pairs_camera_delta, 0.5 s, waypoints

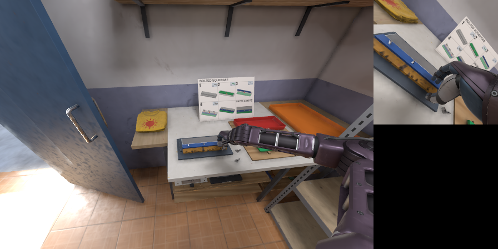R 178 103 632, -1 73 68, -12 -68 72, 30, tips 13 18 105, 20 61 105, 5 61 105, -8 34 56, -18 33 50. Base. Camera 556, 0 -78 -62

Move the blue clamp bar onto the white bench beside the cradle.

position x=-82 y=-13 z=+42 rotation rx=+3.9 ry=-0.3 rz=+0.5 thumb thumb_x=+0 thumb_y=+0 thumb_z=+0 middle middle_x=+0 middle_y=+0 middle_z=+0 ring ring_x=+0 ring_y=+1 ring_z=+0 little little_x=+0 little_y=+0 little_z=+1 | base forward=+0 left=+0 turn_left=+0.0
